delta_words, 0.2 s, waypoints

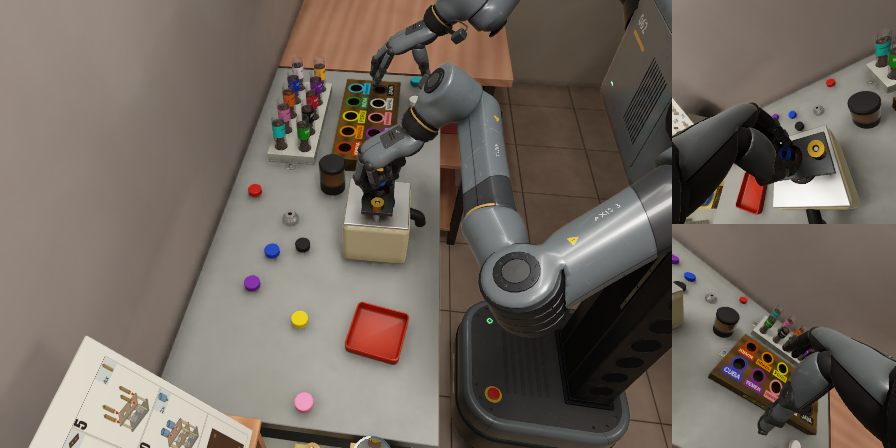R 136 646 968, 0 100 0, -99 0 16, 96, tips 17 -13 122, 29 106 123, 6 107 125, -18 107 121. L 67 664 667, 0 100 2, 98 -1 22, 18, tips 16 -27 123, 25 -61 124, 6 -61 124, -13 -42 57. Base. Camera 1642, -2 76 65, 100 2 0

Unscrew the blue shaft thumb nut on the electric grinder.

R up 1 tipaway 0 L up 2 tipnear 1 ccw 5 open 2t500501500i500498500m500498500r500501500 B500500500
